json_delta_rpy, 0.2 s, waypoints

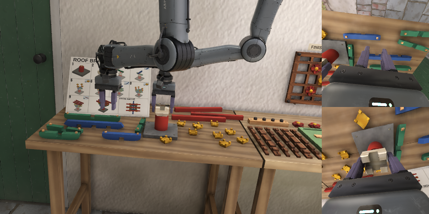R 286 53 111, 0 0 -100, 58 81 0, 68. L 329 289 141, 0 0 -100, 64 77 0, 35. Base. Camera -670 707 508, 79 -53 -32, -54 -84 7

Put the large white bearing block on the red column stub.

{"right": {"position": {"x": 0.1, "y": -0.1, "z": -0.7}, "rotation": {"roll": 0.0, "pitch": -0.2, "yaw": 0.0}, "grip": 0.82}, "left": {"position": {"x": -0.2, "y": 0.2, "z": 0.2}}, "base": {"forward": -0.2, "left": -0.2, "turn_left": 0.0}}
